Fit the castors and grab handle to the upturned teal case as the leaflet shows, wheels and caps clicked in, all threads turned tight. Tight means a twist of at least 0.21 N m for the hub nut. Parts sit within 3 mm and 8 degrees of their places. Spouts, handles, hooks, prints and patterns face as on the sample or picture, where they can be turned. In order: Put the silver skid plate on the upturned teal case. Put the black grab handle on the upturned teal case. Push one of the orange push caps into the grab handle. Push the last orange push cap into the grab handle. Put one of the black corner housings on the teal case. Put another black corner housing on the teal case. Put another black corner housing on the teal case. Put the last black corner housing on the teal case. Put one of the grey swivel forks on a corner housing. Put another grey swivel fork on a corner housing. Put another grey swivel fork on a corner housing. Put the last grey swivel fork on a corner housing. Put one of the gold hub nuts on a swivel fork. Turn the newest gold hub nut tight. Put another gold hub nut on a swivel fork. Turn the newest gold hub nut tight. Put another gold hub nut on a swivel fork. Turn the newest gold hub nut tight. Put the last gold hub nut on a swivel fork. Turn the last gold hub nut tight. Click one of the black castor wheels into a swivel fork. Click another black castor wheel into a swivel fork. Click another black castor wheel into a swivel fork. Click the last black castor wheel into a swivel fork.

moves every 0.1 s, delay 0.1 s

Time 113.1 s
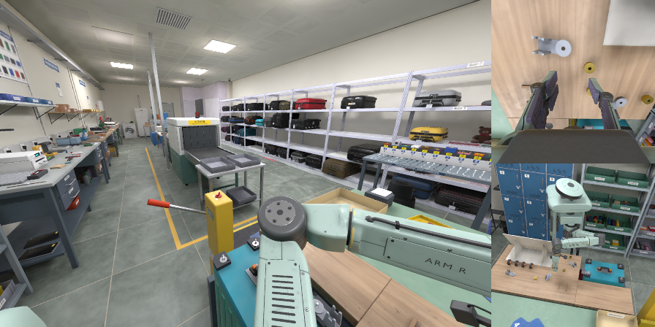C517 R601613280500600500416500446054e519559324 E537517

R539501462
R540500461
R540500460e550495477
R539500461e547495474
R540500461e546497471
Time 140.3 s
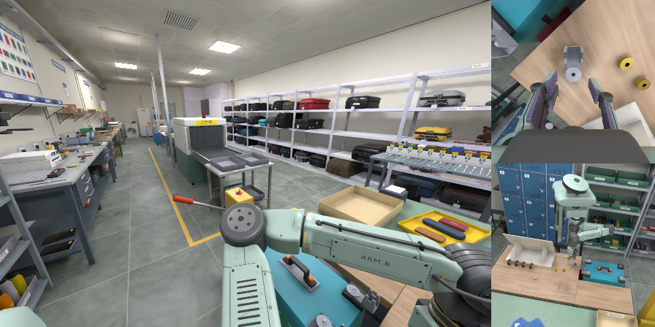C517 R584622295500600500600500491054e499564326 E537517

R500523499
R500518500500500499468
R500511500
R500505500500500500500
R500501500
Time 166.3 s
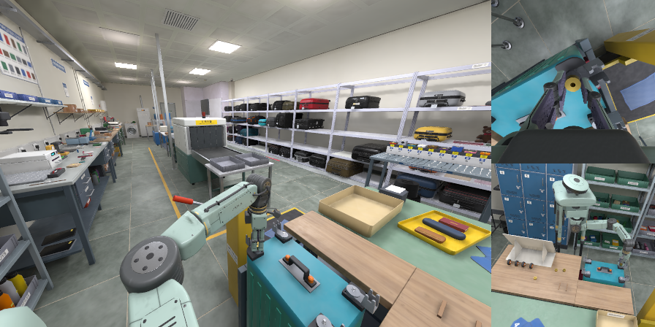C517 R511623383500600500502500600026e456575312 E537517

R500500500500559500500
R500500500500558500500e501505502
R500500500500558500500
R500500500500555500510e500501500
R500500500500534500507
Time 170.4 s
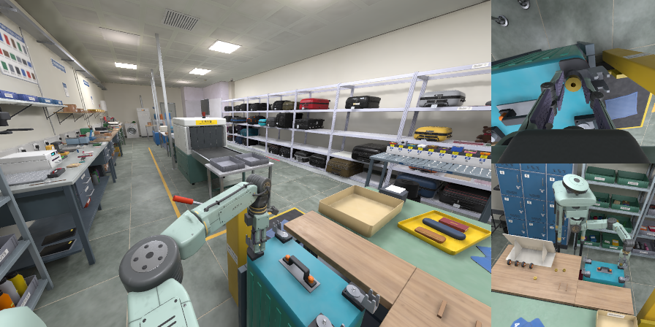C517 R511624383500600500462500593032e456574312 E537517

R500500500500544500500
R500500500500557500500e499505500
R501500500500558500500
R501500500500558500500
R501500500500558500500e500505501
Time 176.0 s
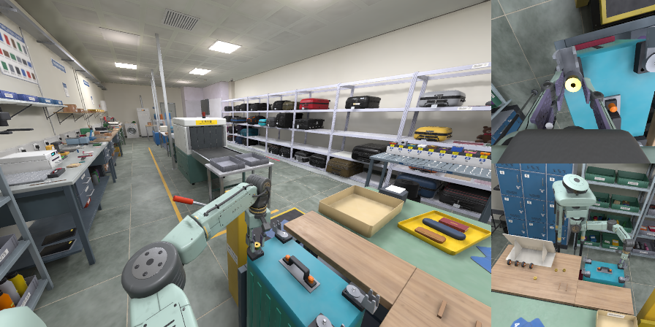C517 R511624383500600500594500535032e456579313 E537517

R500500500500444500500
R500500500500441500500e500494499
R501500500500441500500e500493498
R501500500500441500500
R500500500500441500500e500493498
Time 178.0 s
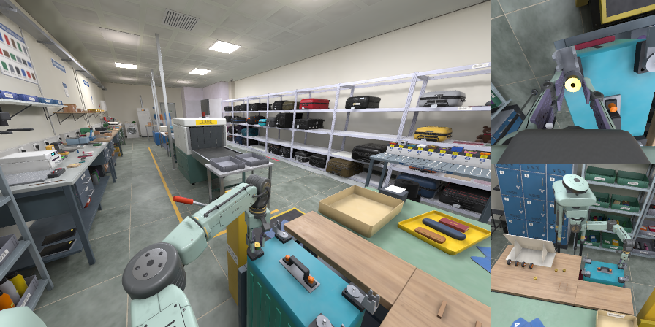C517 R511624383500600500594500535032e456580313 E537517

R500500499500445500500e499494498
R501500500500442500500
R501500500500442500500e500492498
R501500500500441500500
R500500500500442500500
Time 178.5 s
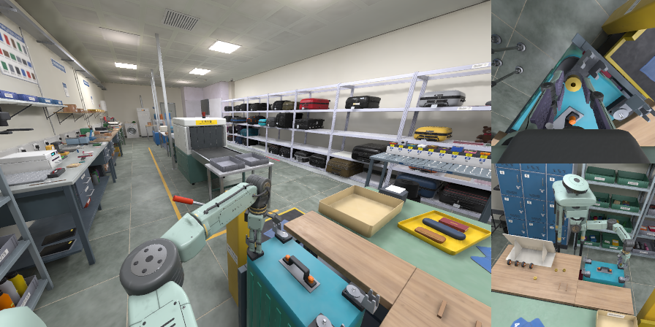C517 R511624382500600500532500595032e456576312 E537517

R500500500500445500483e500493498
R500500501500466500500
R499499501500491500500
R500500501500522500500
R500500500500545500500
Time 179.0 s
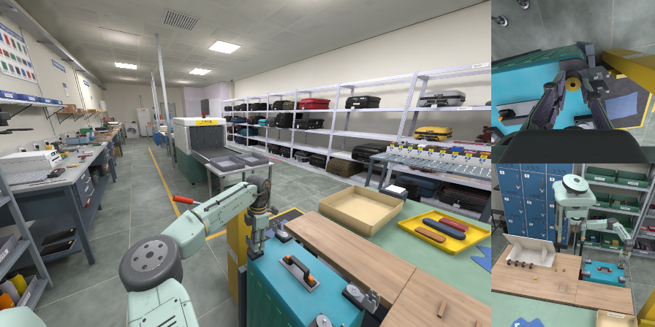C517 R511624383500600500467500594026e456574312 E537517

R500500500500556500500e500507502
R500500500500557500500
R500500500500558500500e500504501
R500500500500558500500
R500500500500558500500e500502500
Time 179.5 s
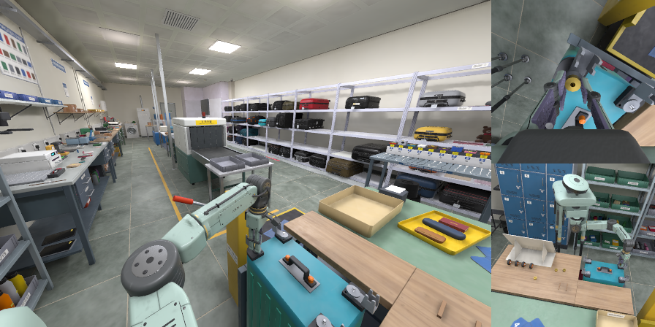C517 R511624383500600500552500586025e456577312 E537517

R500500500500554500510
R499500500500535500507
R499500501500509500500
R499500500500479500500
R500500499500455500500e499494498
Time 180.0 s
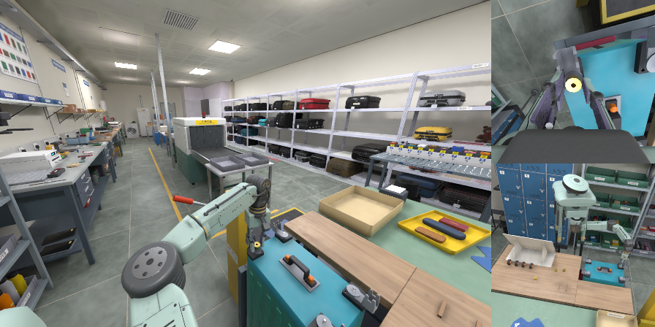C517 R511624383500600500595500532032e456579313 E537517

R500500499500444500500
R500500500500443500500
R501500500500442500500e500495499
R501500500500441500500
R501499500500441500500e500492498
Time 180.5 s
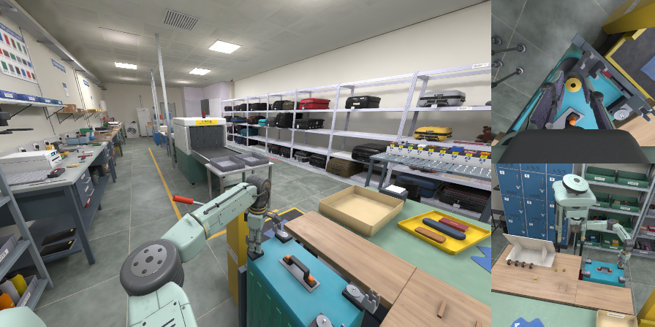C517 R511624383500600500522500597032e456577312 E537517

R500500500500446500500
R500500500500464500500
R500500500500485500500
R500500500
hold
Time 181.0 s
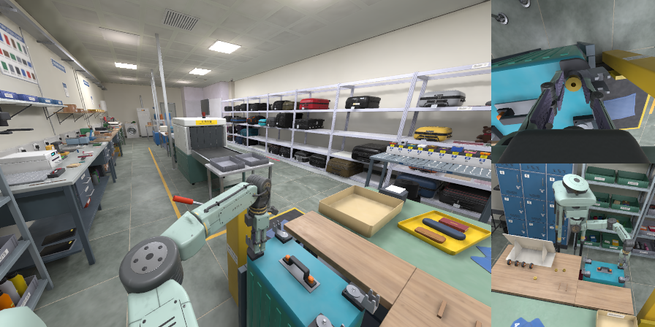C517 R511624383500600500461500592032e456575312 E537517

R500500500500501500483
hold
R500500501500505500500
R500500501500524500500e500501500
R500500501500545500500
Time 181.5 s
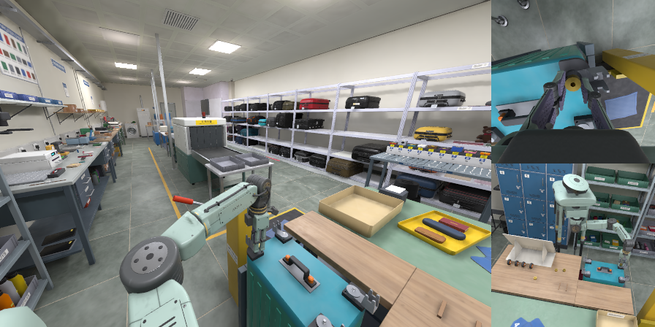C517 R511624383500600500466500594026e456575312 E537517

R500500500500556500500e500504501
R500500501500557500500
R500500501500558500500e500505501
R500500501500558500500
R500500501500558500500e500505501
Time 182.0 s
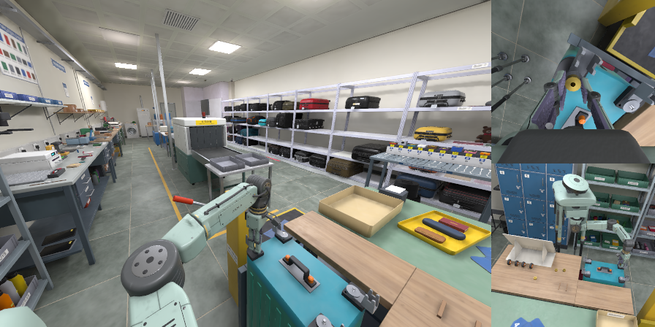C517 R511624383500600500560500580025e456577313 E537517

R500500501500555500510
R499500501500535500507
R499500501500509500500e500498499
R499500501500478500500
R499500501500455500500
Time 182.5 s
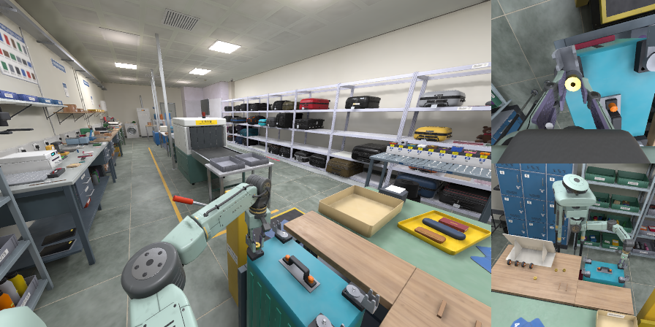C517 R511624383500600500594500535026e456579313 E537517

R500500500500444500500e499494498
R501500499500442500500
R500500499500443500500e500493499
R500501500500442500500
R500500500500442500500e500492498
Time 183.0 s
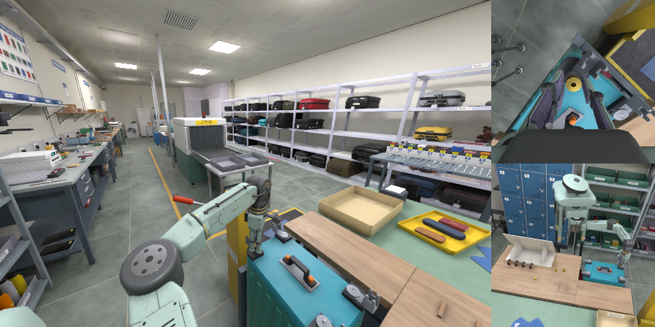C517 R511624382500600500523500597032e456577312 E537517

R501500500500445500483
R500499501500465500500
R500500501500490500500
R499500501500522500500
R500500500500545500500e500504501
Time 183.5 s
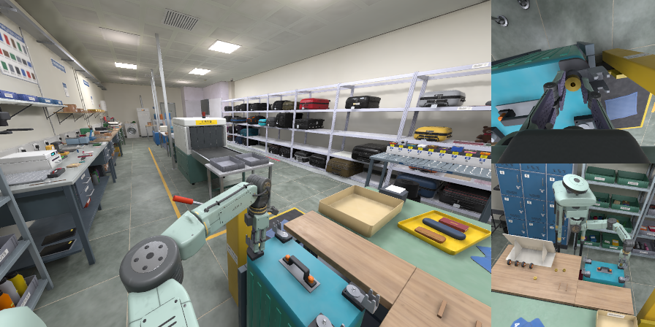C517 R511624383500600500466500594026e456574312 E537517

R500500500500556500500
R500500501500558500500e500504501
R500500501500558500500
R500500501500558500500e500505501
R500500501500559500500
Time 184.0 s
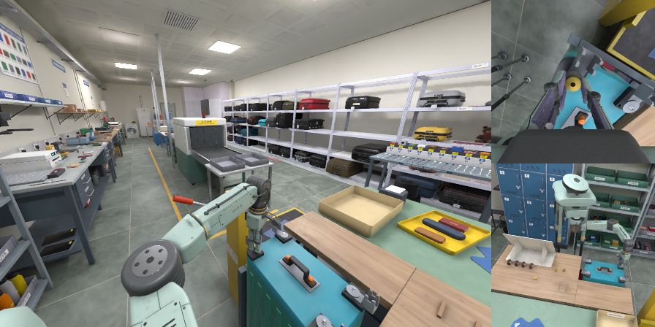C517 R511624383500600500560500580025e456577313 E537517

R500500501500555500510e500503500
R499500501500534500507
R499500500500510500500
R499500500500479500500
R500500499500456500500e499495498
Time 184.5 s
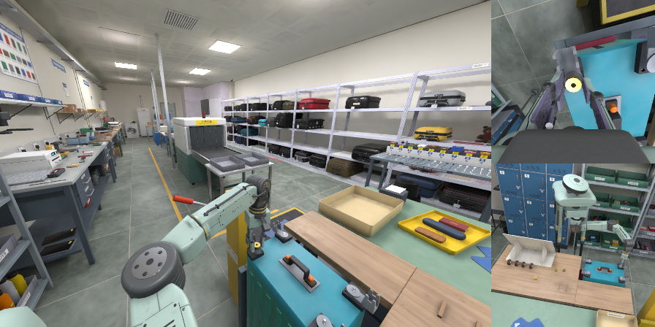C517 R511624383500600500594500535032e456579313 E537517

R500500500500443500500
R500500500500442500500
R501500500500441500500e500495499
R501500499500441500500
R501500499500441500500e500492498
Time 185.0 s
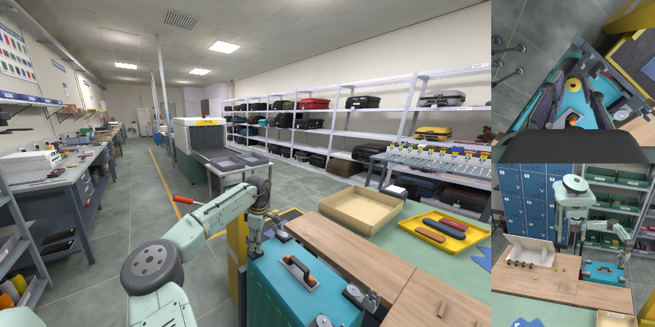C517 R511624383500600500523500597032e456577312 E537517

R500501500500445500483
R500500501500466500500
R500499501500490500500
R500499501500521500500e500501500
R500500501500545500500
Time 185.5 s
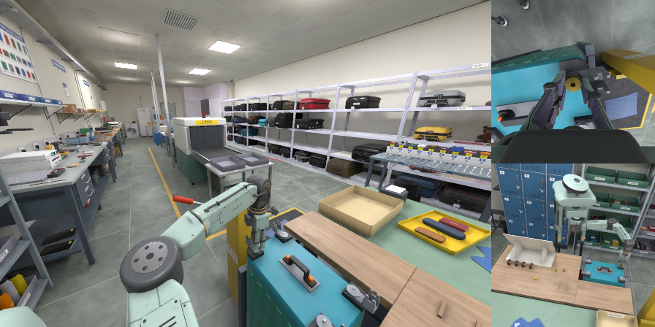C517 R511624383500600500466500594026e456575312 E537517

R500500500500557500500e499504500
R500500501500559499500
R500500501500559500500
R500500501500558500500e500505501
R500500501500559500500
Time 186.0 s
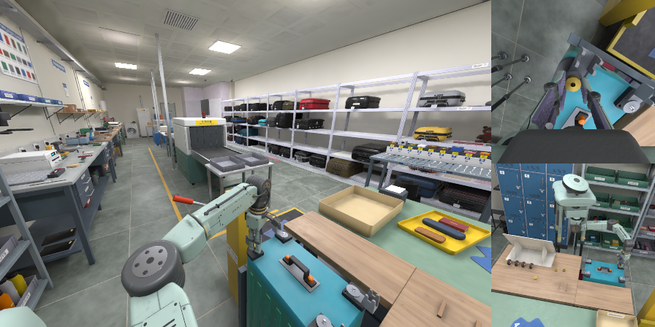C517 R511624383500600500560500580025e456578313 E537517

R500500501500554500510e500502500
R499500501500535500507
R499500500500510500500
R499500500500479500500
R500500499500455500500e499495498
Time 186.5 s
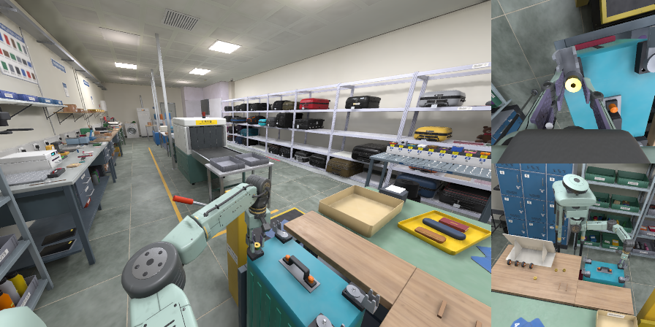C517 R511624383500600500594500534032e456579313 E537517

R500500500500443500500
R500499500500442500500
R501500500500441500500e500495499
R501500499500442500500
R500500499500441500500e500491498
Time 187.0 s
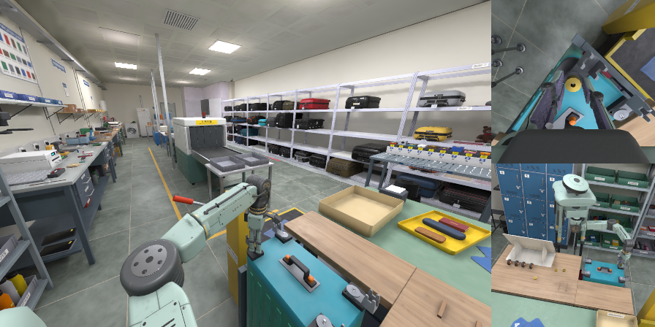C517 R511624383500600500523500597032e456577312 E537517

R500500500500445500500
R500500501500464500500
hold
R500500500
R500500500500500500500
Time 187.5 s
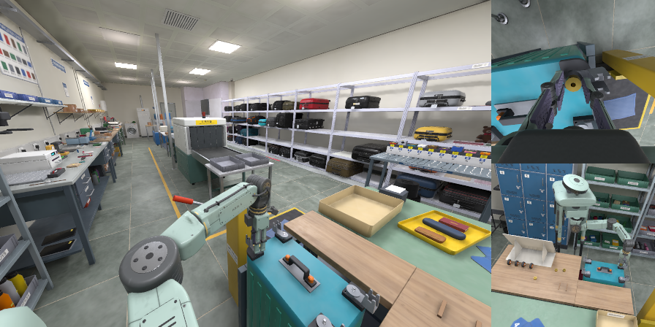C517 R511624383500600500461500592032e456574312 E537517

hold
R500500500500500500483
R500500500500501500500
R499500501500505500500
R500500501500524500500
R500500500500545500500e500504501
R500500500500556500500
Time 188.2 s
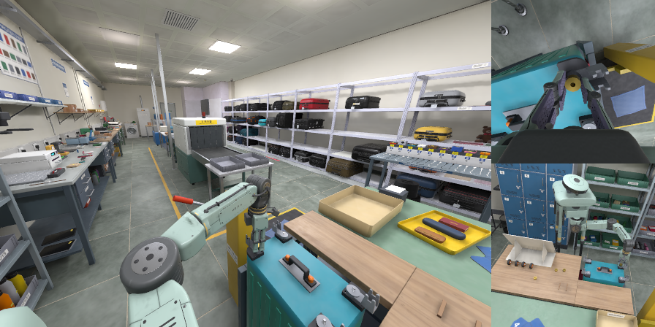C517 R511624383500600500482500598026e456575312 E537517

R500500500500558500500e500504501
R500500501500558500500
R500500501500557500500e500505501
R500500501500557500500
R500500500500555500510e500502500
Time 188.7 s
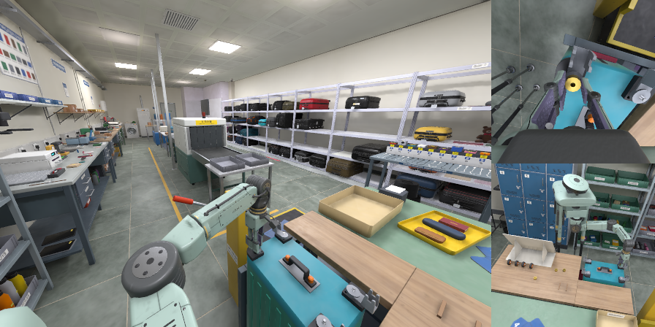C517 R511625383500600500575500566025e456578313 E537517

R499500500500535500507
R499500500500510500500
R499500500500478500500
R500500500500456500500e499498499
R500500500500445500500
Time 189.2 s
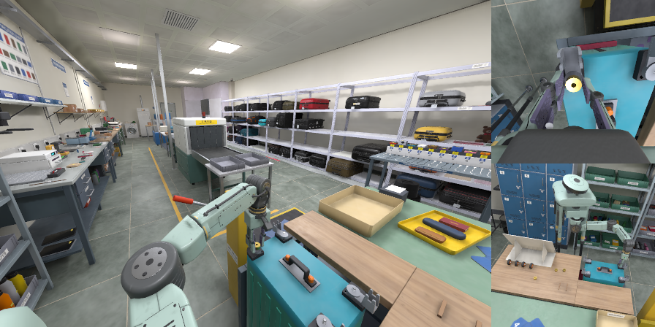C517 R511624383500600500587500550032e456579313 E537517

R501500500500441500500e500494499
R501500500500441500500
R500499500500442500500e500492498
R500500499500441500500
R500500500500446500483e500493498
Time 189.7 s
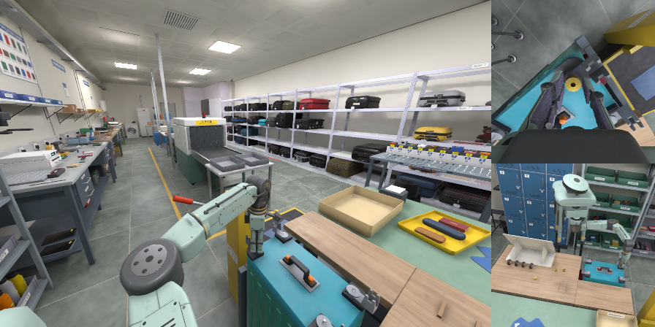C517 R511624383500600500512500599032e456576312 E537517

R500500501500466500500
R500500501500491500500
R500500501500521500500
R500500501500544500500e500505501
R500500501500556500500
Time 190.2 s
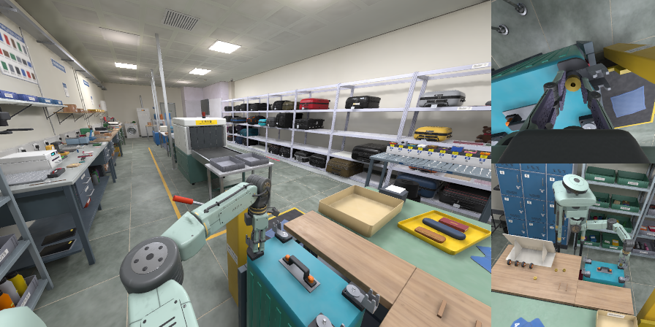C517 R511624383500600500482500598026e456575312 E537517

R500500501500559500500e500505501
R500500501500560500500
R500500501500560500500e500504501
R500500501500559500500
R500500501500554500510e500502500
